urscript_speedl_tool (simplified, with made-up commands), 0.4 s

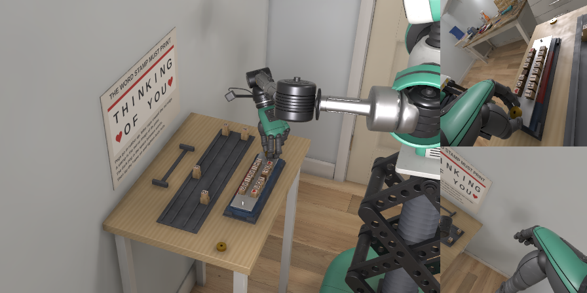R 243 661 1636, 0 100 0, -93 0 38, 96, tips 15 -12 123, 21 106 124, 4 106 125, -13 107 122, -28 104 102. L 143 1050 1361, 1 100 -3, -40 3 92, 17, tips 15 -31 124, 24 -62 125, 7 -64 125, -10 -43 56, -22 -41 51. Base. Camera 1939, 0 60 80, 100 0 0

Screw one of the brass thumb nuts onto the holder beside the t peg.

right: speedl(in_tool([0.000, 0.000, 0.000, 0.00, 0.00, 0.00]), a=5)
right: rq_move(0)
right: set_thumb([0.000, 0.000, 0.000])
right: set_index([0.000, 0.000, 0.000])
right: set_middle([0.000, 0.000, 0.000])
right: set_ring([0.000, 0.000, 0.000])
right: set_little([0.000, 0.000, 0.000])
left: speedl(in_tool([0.000, 0.000, 0.000, 0.01, -0.01, 0.00]), a=5)
left: rq_move(243)
left: set_thumb([0.000, 0.046, 0.015])
left: set_index([0.003, -0.021, 0.006])
left: set_middle([0.001, -0.021, 0.008])
left: set_ring([0.000, 0.000, 0.000])
left: set_little([0.000, 0.000, 0.000])
set_base([0.000, 0.000, 0.000])
